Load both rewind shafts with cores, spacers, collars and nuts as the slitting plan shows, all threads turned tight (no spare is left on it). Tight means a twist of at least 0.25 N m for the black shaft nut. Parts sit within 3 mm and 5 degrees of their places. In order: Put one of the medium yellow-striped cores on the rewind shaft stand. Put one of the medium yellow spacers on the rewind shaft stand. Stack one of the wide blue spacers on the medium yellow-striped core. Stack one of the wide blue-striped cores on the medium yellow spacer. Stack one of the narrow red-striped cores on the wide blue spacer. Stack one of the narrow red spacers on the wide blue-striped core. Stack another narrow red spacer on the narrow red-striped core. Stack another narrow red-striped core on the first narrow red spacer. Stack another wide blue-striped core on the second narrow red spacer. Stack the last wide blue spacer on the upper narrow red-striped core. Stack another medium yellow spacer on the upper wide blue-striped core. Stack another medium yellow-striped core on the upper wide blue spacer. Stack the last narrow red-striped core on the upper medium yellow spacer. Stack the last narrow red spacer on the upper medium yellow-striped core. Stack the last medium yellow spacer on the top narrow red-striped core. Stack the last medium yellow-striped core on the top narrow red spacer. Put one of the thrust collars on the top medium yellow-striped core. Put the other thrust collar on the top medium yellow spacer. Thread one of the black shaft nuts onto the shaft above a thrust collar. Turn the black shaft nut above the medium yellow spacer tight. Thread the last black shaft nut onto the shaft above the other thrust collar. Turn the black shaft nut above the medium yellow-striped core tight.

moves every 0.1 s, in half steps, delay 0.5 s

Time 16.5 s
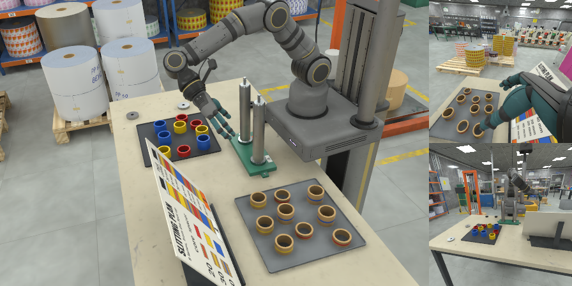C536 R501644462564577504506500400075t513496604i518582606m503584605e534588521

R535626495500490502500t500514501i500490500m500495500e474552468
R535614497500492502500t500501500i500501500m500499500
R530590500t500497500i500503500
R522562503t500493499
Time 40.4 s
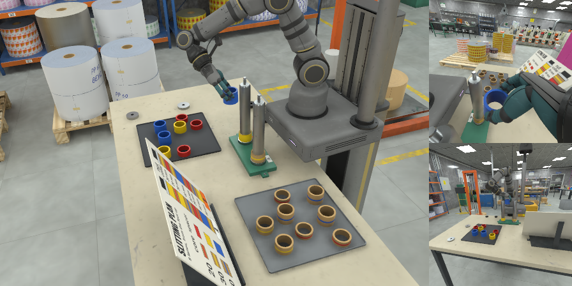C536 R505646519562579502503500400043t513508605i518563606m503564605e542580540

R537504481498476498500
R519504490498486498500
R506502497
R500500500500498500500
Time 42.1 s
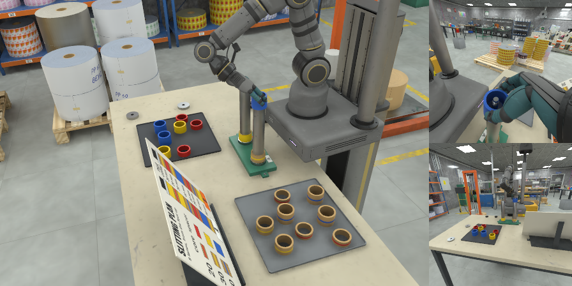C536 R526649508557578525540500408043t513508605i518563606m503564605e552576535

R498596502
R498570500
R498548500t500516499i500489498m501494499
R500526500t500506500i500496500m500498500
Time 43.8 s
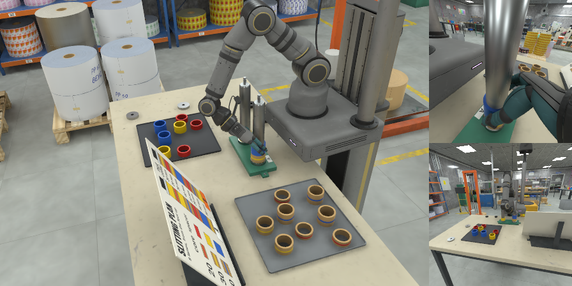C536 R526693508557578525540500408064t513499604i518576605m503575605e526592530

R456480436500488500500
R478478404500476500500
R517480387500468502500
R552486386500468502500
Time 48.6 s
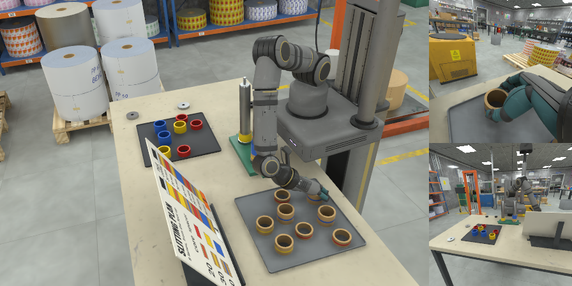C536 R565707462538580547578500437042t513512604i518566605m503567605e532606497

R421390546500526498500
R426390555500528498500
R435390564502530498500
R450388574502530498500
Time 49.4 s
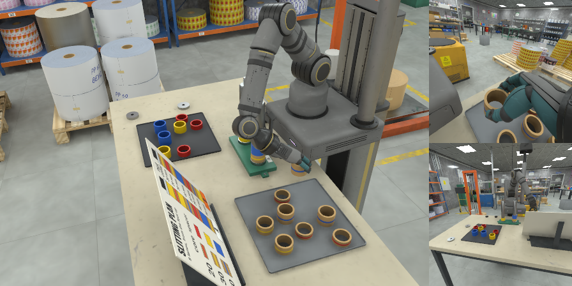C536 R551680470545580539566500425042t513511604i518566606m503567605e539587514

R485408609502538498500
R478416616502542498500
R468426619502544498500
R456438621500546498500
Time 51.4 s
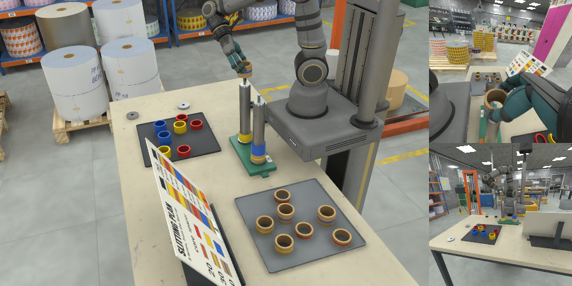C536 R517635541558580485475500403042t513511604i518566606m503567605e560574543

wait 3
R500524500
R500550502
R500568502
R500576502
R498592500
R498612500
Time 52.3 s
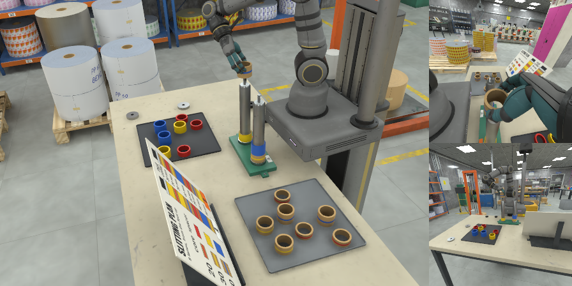C536 R516635540558580485475500403042t513511604i518566606m503567605e560574543

R498628500
R498636500
R498636500
R498632500
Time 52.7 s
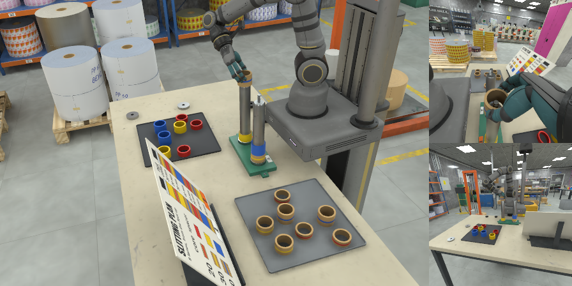C536 R517645541559580485475500403042t513511604i518566606m503567605e556575543

R500616502
R500596502
R498570500
R498548500t500516497i499489498m501494498
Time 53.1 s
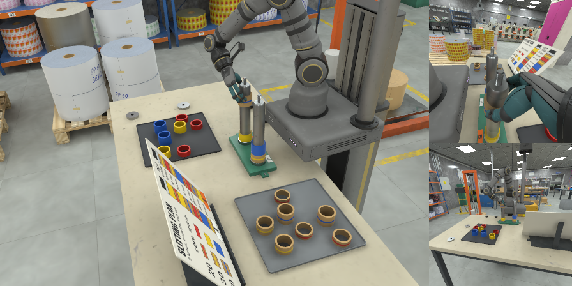C536 R517666540559579484475500403042t513511604i518566606m503567605e544579545

R498526500t500506500i500496500m500498500
Rt500499500i500501500m500501500
Rt500499500i500501500m500501500
Rt500499500i500502500m500502500
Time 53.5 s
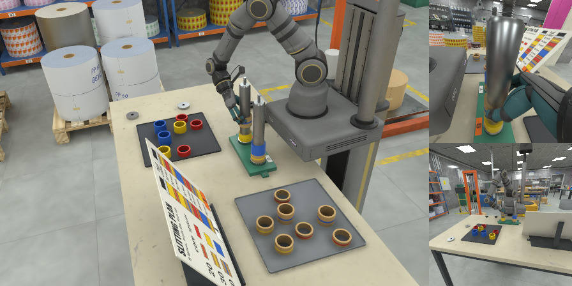C536 R517687541559579484475500403042t513511605i518566606m503567605e531588548

Rt500498500i500502500m500502500
Rt500495500i500506500m500506500
Rt500491500i500510500m500509500
Rt500493500
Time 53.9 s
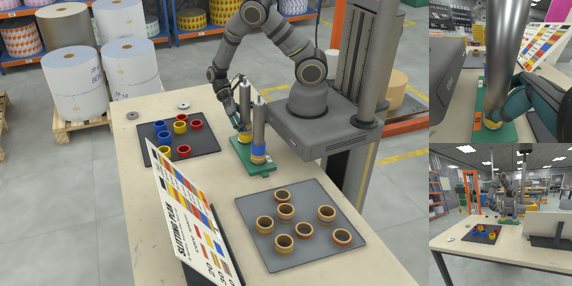C536 R517693540559580485475500403044t513510605i518566606m503567606e527591549

hold
Rt500499500
Ri499500500
hold
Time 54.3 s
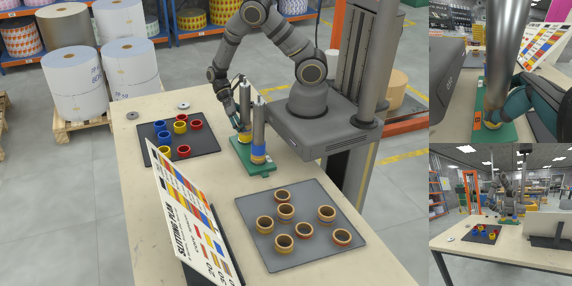C536 R517693541558580485475500403052t513506605i518571606m503572606e527591549

hold
R471492504500498500500
R447486503500494500500
R435480485500480500500
R443480462500466500500e478516465
R459482442500456500500
R477484430500452500500
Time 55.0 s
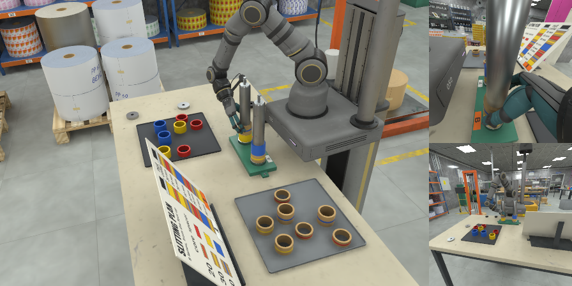C536 R516693541558580485475500403064t513501605i517578606m503578606e527591549

R492490420500452500500
R503492414500452500500
R514498407500454500500
R523500402500454500500
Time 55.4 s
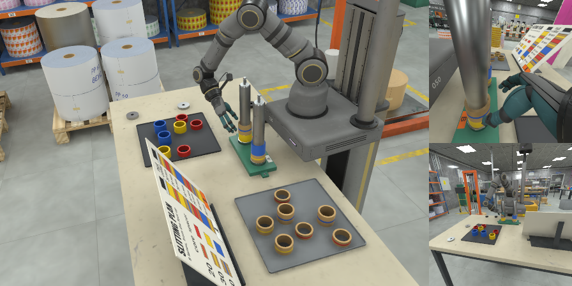C536 R506690538560580493488500401064t513501605i517578606m503578606e524594547

R534506396500452502500
R541508392500452502500
R547510389500452500500
R549510390498452500500
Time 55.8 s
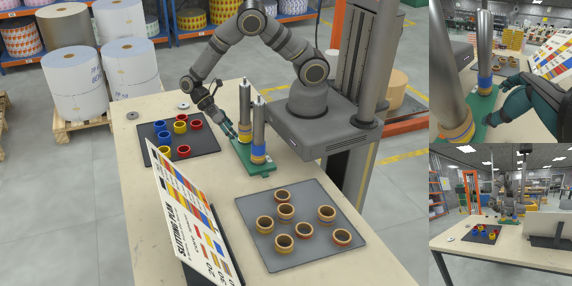C536 R505688524560580510517500401064t513501605i517578606m503578606e522595539

R553510390498452500500e512518429
R557510391498454500500
R561510391500454500500
R561510391500454500500
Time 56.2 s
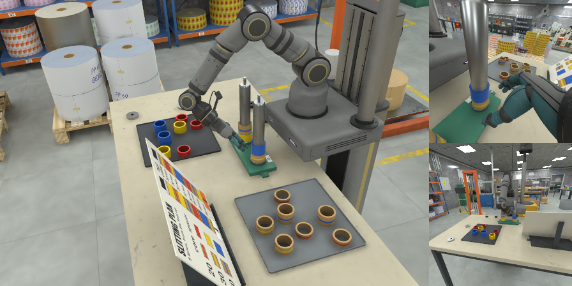C536 R511689507554580527544501410064t513501605i517578606m503578606e523595529

R565512390498452502500
R567514390498452500500
R568518398498456500500
R564524412498460500500
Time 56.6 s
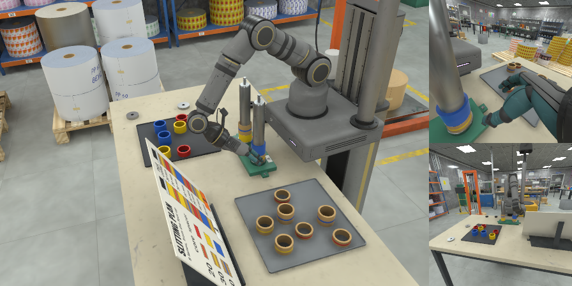C536 R519691488544580541568500426064t513501605i517578606m503578606e524598517

R550530442498470500500
R535532468498482502500
R517524490500492502500
hold
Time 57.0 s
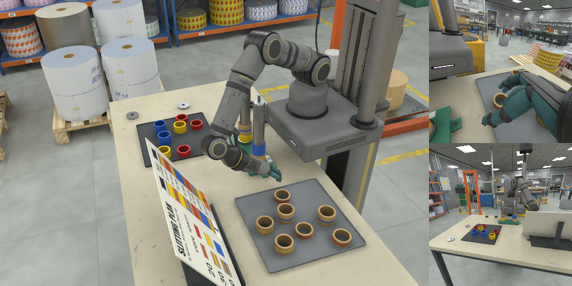C536 R530693469531580552586500449064t513501605i517578606m503578606e527605504

hold
hold
hold
hold
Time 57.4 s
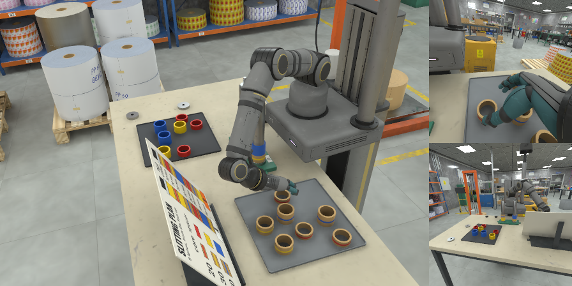C536 R538698459521580556593500464064t513501605i517578606m503578606e531613494

hold
R499498504
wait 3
R501514510
R504532517
R507548525e497516494
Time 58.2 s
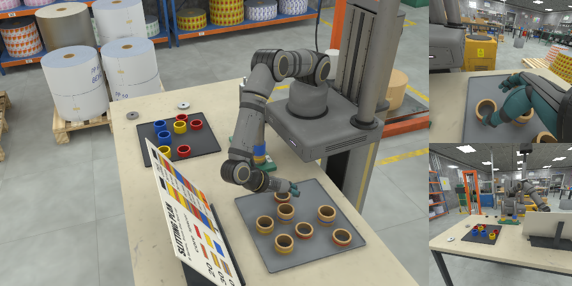C536 R539699459521580556594501465064t513501605i517578606m503578606e531614494

R509552525t500502500m500498500
R507544521t500504500i500497500m500495500
R506532517
R503518510498500500500t500504500m500495500
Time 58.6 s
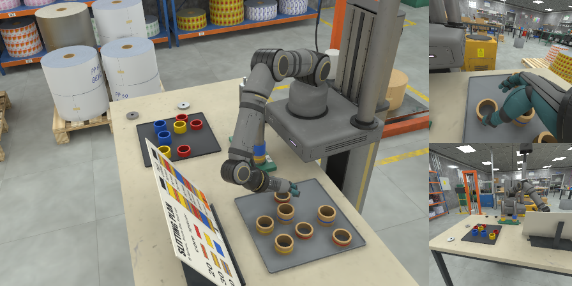C536 R539701460521580556594501465064t513501605i517578606m503578606e531613494

Rt500504500i500498500m500495500
Rt500504500i500498500m500495500
Rt500504500i500497500m500495500
Rt500504500m500495500
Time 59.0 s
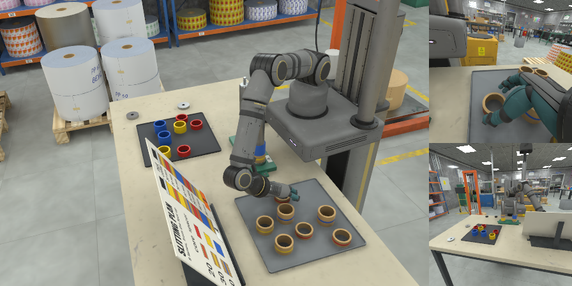C536 R540709464521580556594500465060t513503605i517577606m503575606e530616493

Rt499504500i500498500m500495500
Rt499499500i500497500m500497500
Rm500500499
Rt500499500
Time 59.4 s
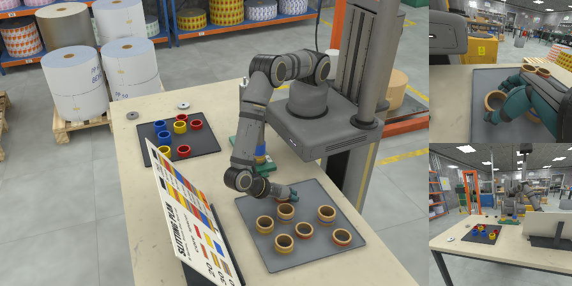C536 R541711464521581555594500465052t513507605i517574606m503569606e530617493

Rt500499500i500497500
Ri500496500
hold
Ri500495500
Ri500494500
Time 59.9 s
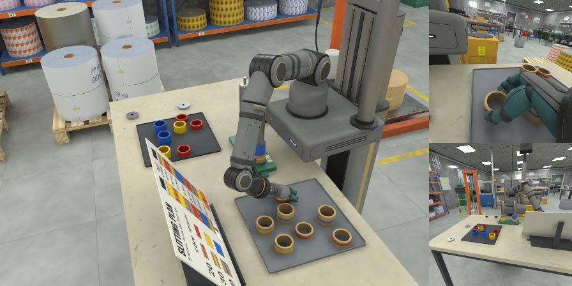C536 R541711464521581555594500465048t513507605i517570606m503566606e530617493

Ri500494500
Rt500503500i500497499
Rt501513499i500494498m500497500
Rt501521497i500489497m500494499
Rt501522497i500487497m500494499
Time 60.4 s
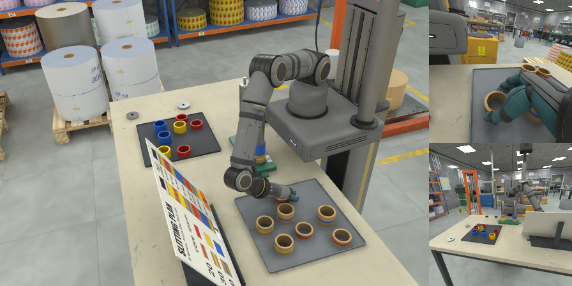C536 R541711464521581555594500465047t513507605i517565606m503567605e530617493

Rt501522497i500484497m500493499
Rm500492499
R498494502t502521497
R497470504
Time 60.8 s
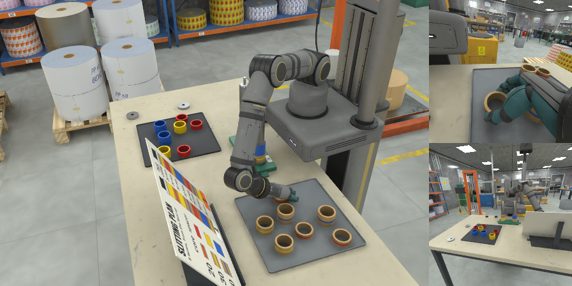C536 R541711464521581555594500465044t513508605i517563605m503566605e530617493

R495438507500502500500
R487406518500510500500
R478386531500516500500
R470376542500522498500
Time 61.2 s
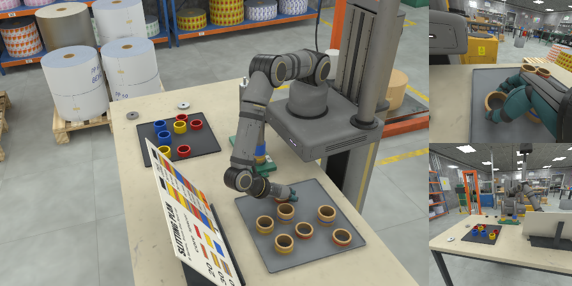C536 R541711464521581555594500465041t512509604i518562605m503564605e530617493

R467374552500526498500
R468376556502528498500
R468378560502530498500e539420570
R469378563502530498500
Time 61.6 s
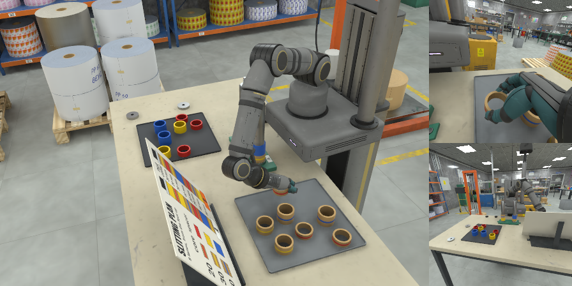C536 R539700466522581555592500462041t512509605i518562605m503564605e530611496

R471378563500532498500
R473376563500532498500
R473378565500534498500
R476382573502534498500
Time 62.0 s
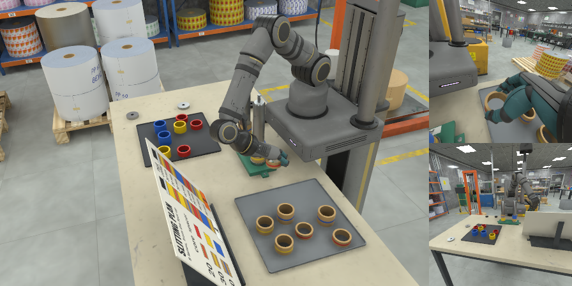C536 R534678474531581550585500448041t513509605i518562605m503564605e533595508

R477392582502536498500
R483416595502538498500
R486444601500538498500
R492476588500530498500
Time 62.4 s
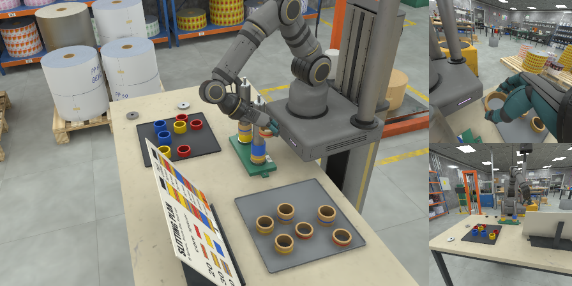C536 R530657485540581543574500433041t513509605i518562605m503564605e542583520

R495496564500520498500
R497504534
R498502514502504500500
hold
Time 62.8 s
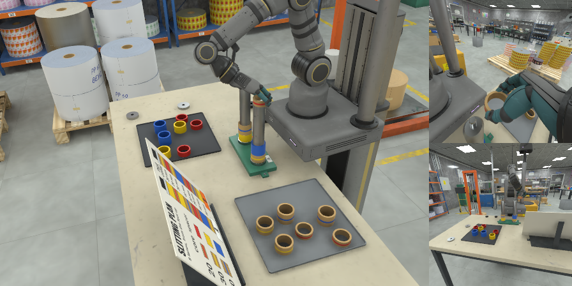C536 R527640499549581534557500418041t513509605i518562605m503564605e552576531

R498500502
hold
Rt503522496i499485496m501493498
hold
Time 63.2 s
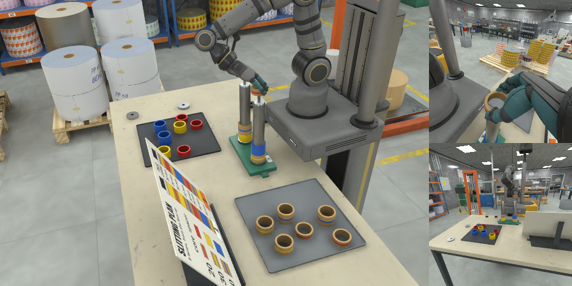C536 R526639509553580527547499412041t513509605i518562605m503564605e558574535

hold
R498500500
hold
hold
R500522498
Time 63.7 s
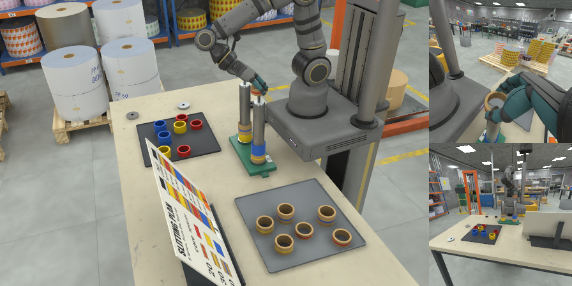C536 R526639509553580528547500411041t513509605i518562605m503564605e558574535

R500544498
R500560498
R500566500
R500574500
R500586500
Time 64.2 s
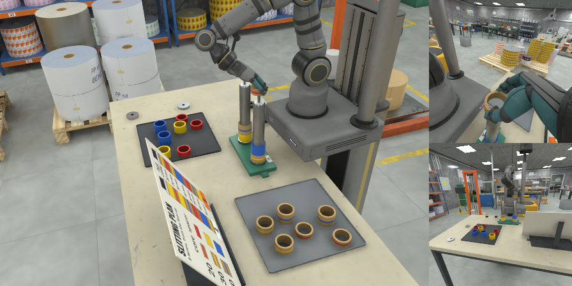C536 R526639509552580528547500412041t514509604i518562605m504564605e558574535

R498602500
R498614500t500522496
R498618502
R498612502
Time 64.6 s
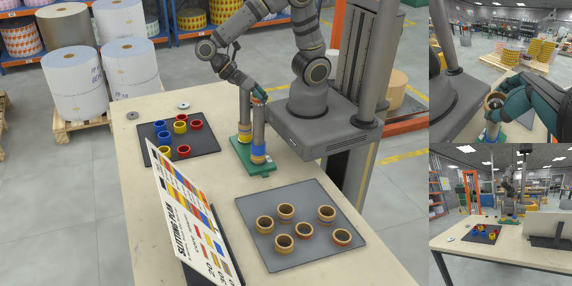C536 R526647509553580528547500412041t514509604i518562605m504564605e554575534

R498596502
R498578500
R500556500
R500538500t500517498i499489498m500495499
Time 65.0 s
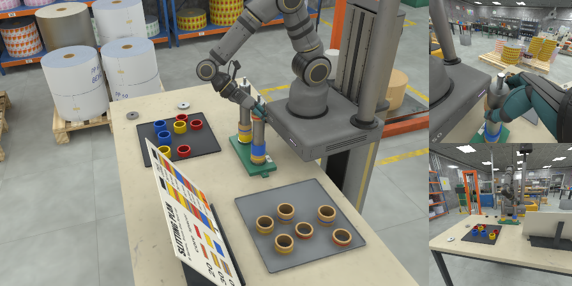C536 R526664508553580528547500412041t514509604i518562605m504564605e545578532

R498520502t500506500i500496500m500498500
Rt500499500i500501500m500501500
Rt500499500i500501500m500501500
Rt500498500i500502500m500502500
